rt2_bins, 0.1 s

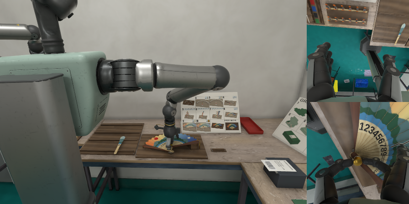R 349 -384 45, 5 -2 -100, 97 -24 5, 20, tips 0 -20 128, 23 94 136, 0 18 130, -23 94 136. L 418 358 416, -1 0 -100, 0 -100 0, 126, tips 0 76 145, 23 -74 147, 0 -74 147, -23 -74 147. Base. Camera -510 -392 632, 94 11 -33, 10 -99 -5

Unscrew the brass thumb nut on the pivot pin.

0 128 128 128 128 128 128 232 128 130 128 128 128 128 128 127 128 128 128 128 128 128 128 128 128 128 0 128 128 128 128 128 128 128 128 128 128 128 128 128 128 128
